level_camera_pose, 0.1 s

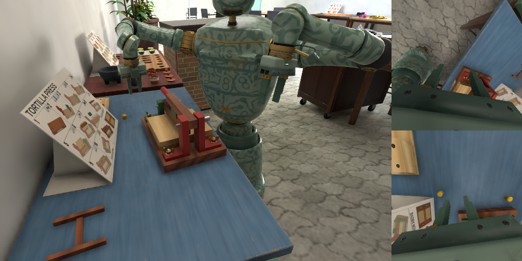R -285 354 969, -7 99 11, 86 0 50, 33. L 214 270 632, -16 98 -12, -79 -20 -58, 60. Base. Camera 483, -2 51 86, 100 3 0
R429588492493599511586500550033 L554568408484598488421480442060 B500500500

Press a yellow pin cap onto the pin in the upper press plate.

R425593488480591535586500550032
